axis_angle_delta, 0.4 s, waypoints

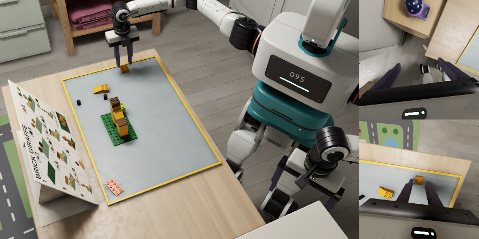R 175 -704 57, 1 0 -100, -88 48 -1, 42. L 475 180 285, 0 0 -100, 0 -100 0, 128. Base. Camera 1082 162 1193, -54 -33 -77, -58 81 6

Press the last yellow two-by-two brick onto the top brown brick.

right position: 0.0 0.0 -3.1
base: 0.0 0.0 0.0
